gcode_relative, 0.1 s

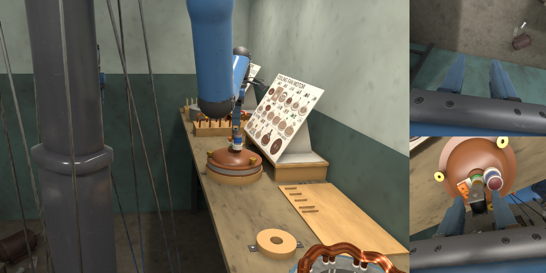R 508 -106 201, 0 0 -100, -91 -40 0, 43. L 349 456 219, 19 18 -97, -67 74 1, 40. Base. Camera -520 -591 515, 81 49 -32, 52 -85 2

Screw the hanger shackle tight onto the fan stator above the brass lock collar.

T1 G91 G1 X0.0 Y0.0 Z0.0 A0.0 B0.0 C0.0 S3.3
